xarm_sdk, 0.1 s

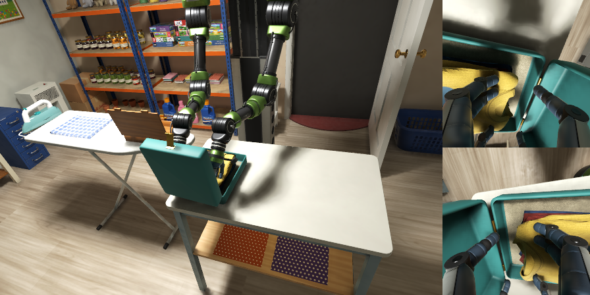R 713 -57 86, 14 12 -98, -99 -1 -15, 57, tips 0 -37 146, 12 37 147, -12 36 147. L 711 89 86, 15 -12 -98, 98 11 14, 57, tips 0 37 145, 12 -37 147, -12 -37 147. Base. Camera 1419 519 846, -72 -38 -58, -39 91 -12
right.set_servo_cartesian([712.7, -57.0, 85.9, -171.5, 6.9, -88.3])
right.set_gripper_position(381)
right.move_thumb(0.0, -37.1, 145.7)
right.move_index(11.5, 36.5, 146.9)
right.move_middle(-11.5, 36.4, 146.9)
left.set_servo_cartesian([710.5, 88.7, 86.0, 172.1, 7.7, 95.6])
left.set_gripper_position(383)
left.move_thumb(0.0, 37.4, 145.3)
left.move_index(11.5, -36.5, 147.0)
left.move_middle(-11.5, -36.5, 146.6)
base.move(0.0, 0.0, 0.0)

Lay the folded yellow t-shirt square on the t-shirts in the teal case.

right.set_servo_cartesian([716.7, -58.1, 86.0, -169.5, 7.0, -88.0])
right.set_gripper_position(380)
right.move_thumb(0.0, -37.7, 145.9)
right.move_index(11.5, 37.2, 146.9)
right.move_middle(-11.5, 36.8, 147.0)
left.set_servo_cartesian([715.7, 90.1, 86.1, 170.1, 7.7, 95.3])
left.set_gripper_position(378)
left.move_thumb(0.0, 37.9, 145.3)
left.move_index(11.5, -36.7, 146.5)
left.move_middle(-11.5, -36.3, 146.4)
base.move(0.0, -0.1, 0.0)
